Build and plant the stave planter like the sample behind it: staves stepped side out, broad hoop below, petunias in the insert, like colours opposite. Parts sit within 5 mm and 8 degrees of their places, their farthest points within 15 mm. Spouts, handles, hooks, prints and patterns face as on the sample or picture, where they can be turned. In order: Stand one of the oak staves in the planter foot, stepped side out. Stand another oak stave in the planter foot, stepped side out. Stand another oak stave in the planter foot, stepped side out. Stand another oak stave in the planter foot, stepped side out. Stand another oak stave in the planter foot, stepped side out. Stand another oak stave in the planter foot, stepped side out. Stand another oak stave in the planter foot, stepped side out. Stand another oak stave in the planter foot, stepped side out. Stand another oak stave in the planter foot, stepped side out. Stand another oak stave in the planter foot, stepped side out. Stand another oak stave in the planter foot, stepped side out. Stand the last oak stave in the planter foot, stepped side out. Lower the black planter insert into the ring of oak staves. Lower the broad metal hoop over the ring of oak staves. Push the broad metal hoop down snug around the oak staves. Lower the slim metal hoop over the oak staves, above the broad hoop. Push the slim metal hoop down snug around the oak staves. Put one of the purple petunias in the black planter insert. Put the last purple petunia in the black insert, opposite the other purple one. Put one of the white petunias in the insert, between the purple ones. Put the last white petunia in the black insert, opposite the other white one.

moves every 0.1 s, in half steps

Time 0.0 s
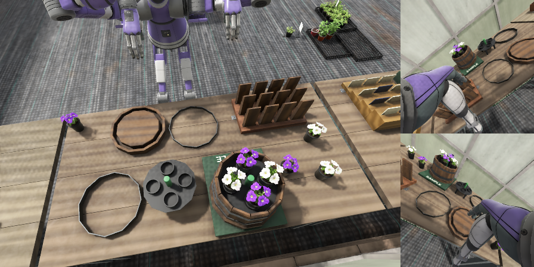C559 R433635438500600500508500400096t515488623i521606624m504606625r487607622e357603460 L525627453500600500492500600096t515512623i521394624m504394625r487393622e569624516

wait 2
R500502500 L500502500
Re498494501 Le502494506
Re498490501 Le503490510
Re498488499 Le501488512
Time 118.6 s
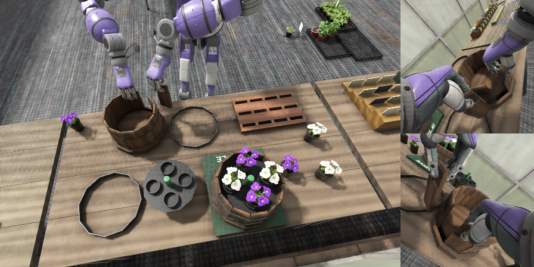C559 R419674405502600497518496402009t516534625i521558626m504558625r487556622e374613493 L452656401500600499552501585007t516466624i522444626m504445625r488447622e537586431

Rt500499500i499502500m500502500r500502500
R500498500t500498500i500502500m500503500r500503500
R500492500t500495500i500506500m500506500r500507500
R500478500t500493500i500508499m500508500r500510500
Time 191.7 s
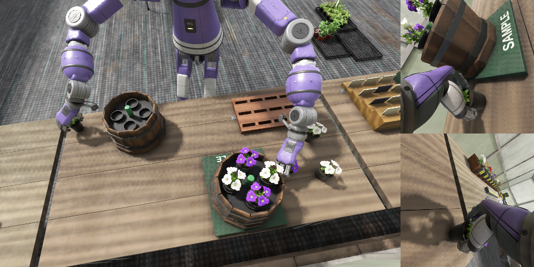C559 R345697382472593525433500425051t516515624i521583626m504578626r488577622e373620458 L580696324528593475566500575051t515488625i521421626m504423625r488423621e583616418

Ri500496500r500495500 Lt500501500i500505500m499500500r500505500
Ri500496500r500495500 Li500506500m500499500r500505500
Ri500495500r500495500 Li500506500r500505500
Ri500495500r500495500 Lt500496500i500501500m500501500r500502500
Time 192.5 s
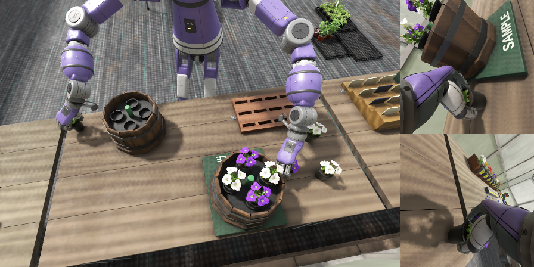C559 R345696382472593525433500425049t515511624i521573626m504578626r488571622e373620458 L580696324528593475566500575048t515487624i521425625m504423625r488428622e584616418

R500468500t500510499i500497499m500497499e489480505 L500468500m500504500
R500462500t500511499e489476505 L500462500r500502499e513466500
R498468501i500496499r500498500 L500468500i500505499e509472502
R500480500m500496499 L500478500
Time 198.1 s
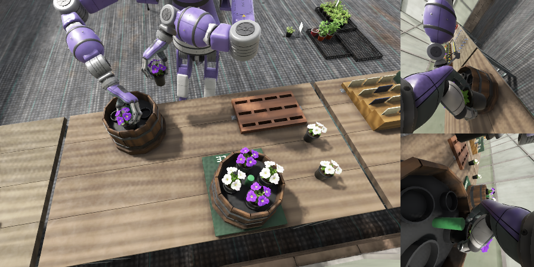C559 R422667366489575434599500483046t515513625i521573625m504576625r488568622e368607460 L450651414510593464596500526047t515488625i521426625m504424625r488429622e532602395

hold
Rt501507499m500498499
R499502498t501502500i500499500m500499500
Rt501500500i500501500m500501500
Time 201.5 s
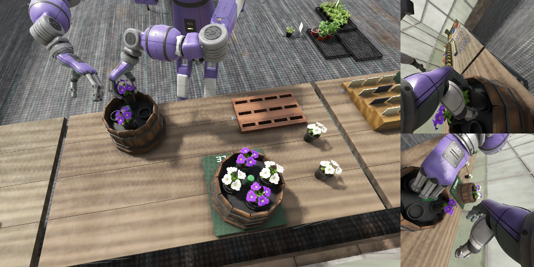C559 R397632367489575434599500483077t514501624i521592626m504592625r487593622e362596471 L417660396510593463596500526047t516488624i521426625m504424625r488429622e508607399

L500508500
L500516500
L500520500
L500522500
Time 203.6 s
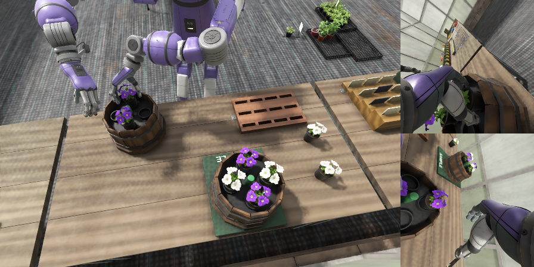C559 R397635358467584457579500438077t514501624i521592626m504592625r487593622e366591461 L417666396510593463596500526076t515500624i522409625m504408625r488409622e508611400

R500502492503514497500 L498478509
L494462516r500499500
L494450521e492492500
R500500500e500492500 L493442525e490490501
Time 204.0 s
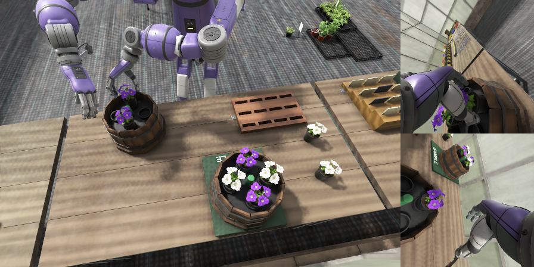C559 R397635357465585460575500434077t514501624i521592626m504592625r487593622e367591459 L416658399510593463596500526076t515499624i522408625m504408625r487407622e507609400

L493442525e487476500
L495440524e485456498
L502446527e491458496
L524460539
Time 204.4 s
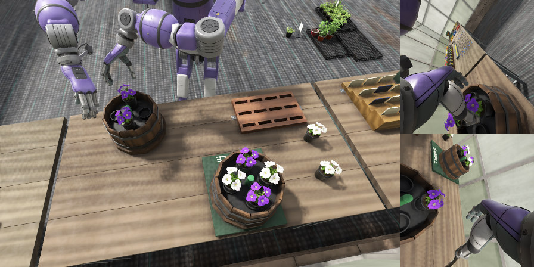C559 R397635357465585460575500434077t514501624i521592626m504592625r487593622e367590459 L415646404510593463596500526076t515499624i522408625m504408625r487407622e504601400

L551476552
L568494553
L570508548
L554512536
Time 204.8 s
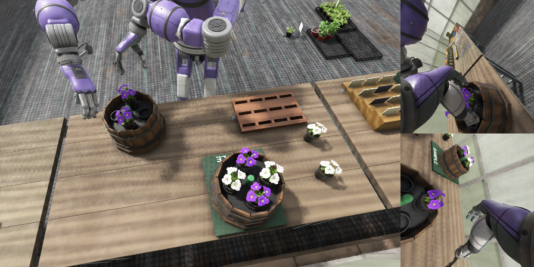C559 R397635357465585460575500434077t514501624i521592626m504592625r487593622e367590459 L428643415509593463596501526076t515499624i522408625m504408625r487407622e510601398

L534508523
L515504510
hold
hold
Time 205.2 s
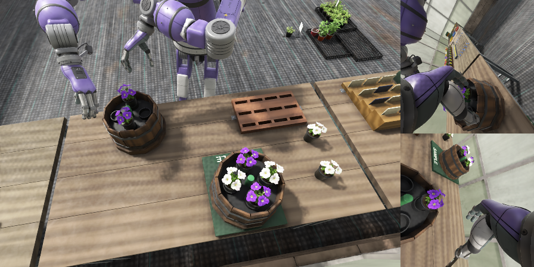C559 R397635357465585460575500434077t514501624i521592626m504592625r487593622e367590459 L433644418510593463596500526076t515499624i522408625m504408625r487407622e512602397

L500500500
hold
B501501504
B503504513
B505507522
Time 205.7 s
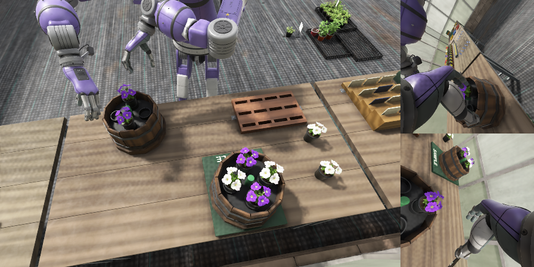C559 R401635354466585459577499436077t514501624i521592626m504592625r487593622e368590456 L435644416511592464596500529076t515499624i522408625m504408625r487407622e514602397

B506509531
B508512540
B509514548
B511516554
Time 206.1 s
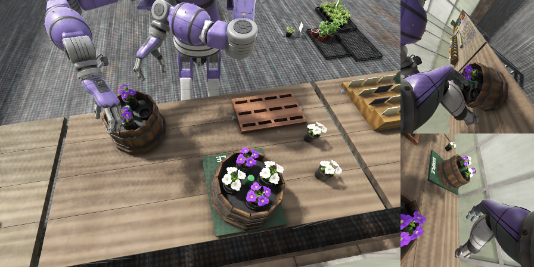C559 R423635340472585455584500446077t514501624i521592626m504592625r487593622e377590439 L450644406515593465591500541076t515499624i522408625m504408625r487407622e529602397

B512518561
B513520567
B514522572
B515524577
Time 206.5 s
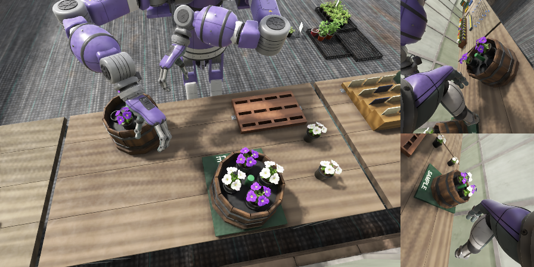C559 R464635322482585451593500464077t514501624i521592626m504592625r487593622e397590411 L475644393522593469581500559076t515499624i522408625m504408625r487407622e554602400

B515524579
B515524581
B515524580
B515524580
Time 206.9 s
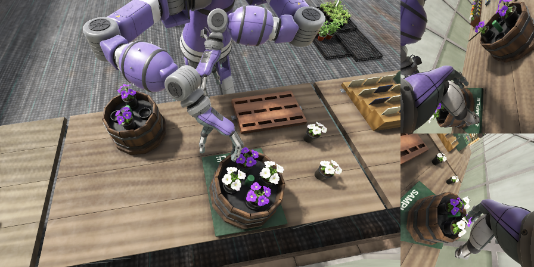C559 R515635314494585448599500488077t514501624i521592626m504592625r487593622e428590383 L509644385529593476564500577076t515499624i522408625m504408625r487407622e583602411

B515524579
B514523576
B514522573
B513521568
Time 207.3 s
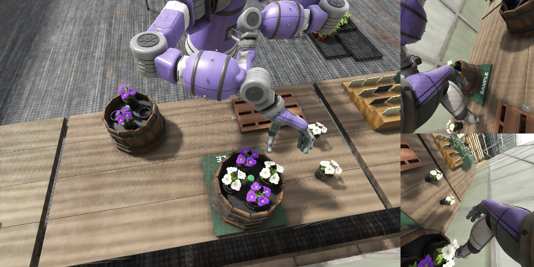C559 R563635317506585448599500511077t514501624i521592626m504592625r487593622e463590365 L542644385534593483545500589076t515499624i522408625m504408625r487407622e608602428

B512519564
B511517559
B510515551
B509513542
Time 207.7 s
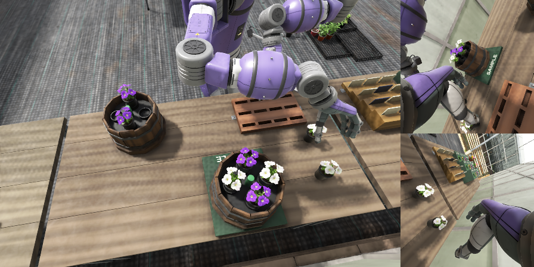C559 R598635327515585450596500528077t514501624i521592626m504592625r487593622e493590356 L565644390536593489529500596076t515499624i522408625m504408625r487407622e624602444

B507511535
B505508527
B504505517
B502502508
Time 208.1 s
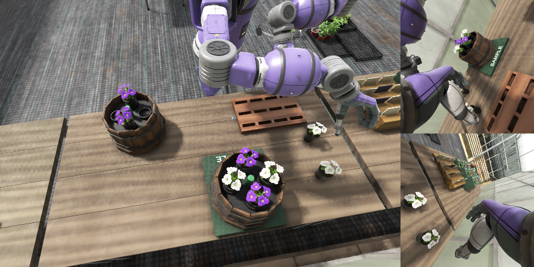C559 R612635333519585451594500535077t514501624i521592626m504592625r487593622e507590354 L575644393537593492522500598076t515499624i522408625m504408625r487407622e630602453

hold
hold
hold
hold
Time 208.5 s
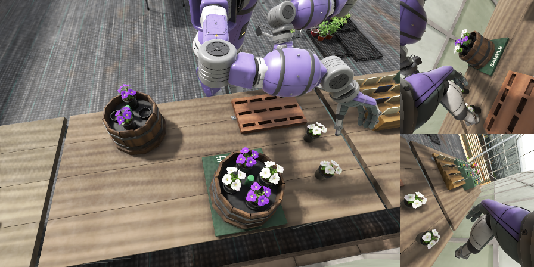C559 R611635333519585451594500535077t514501624i521592626m504592625r487593622e507590354 L574644393537593492522500598076t515499624i522408625m504408625r487407622e630602453

hold
hold
hold
R504516499502506501500
R510534497504514501500
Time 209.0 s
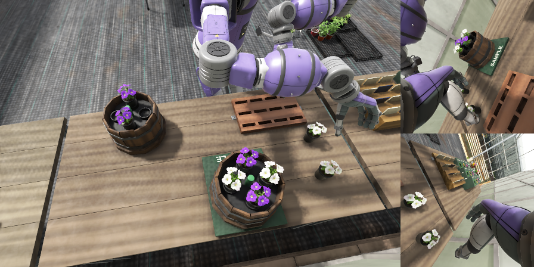C559 R612636332518585451594500533077t514501624i521592626m504592625r487593622e508590354 L574644393537593492522500598076t515499624i522408625m504408625r487407622e630602453

R517554495507522502500
R521568494507528502500
R523574493509530502500
R523578493509532502500
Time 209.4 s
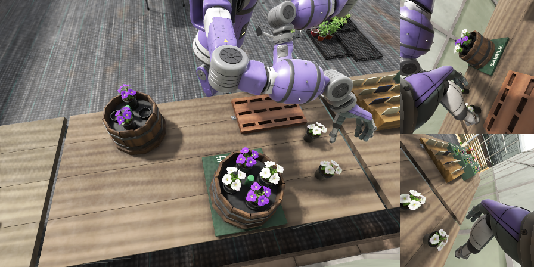C559 R616650331507589454599500514077t514501624i521592626m504592625r487593622e516596354 L574644393537593492522500598076t515499624i522408625m504408625r487407622e630602453

R523574493508532500500
R521576494508530500500e546532507
R519572492508530500500e543530511
R516564489508528500500
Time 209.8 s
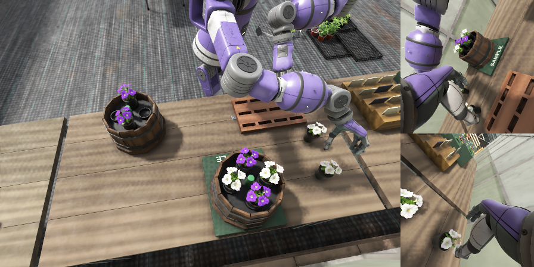C559 R620667330496591460600500491077t514501624i521592626m504592625r487593622e526603356 L574644393537593492522500598076t515499624i522408625m504408625r487407622e630602453

R510548491506520498500
R505532494504512499500
R501512498
hold
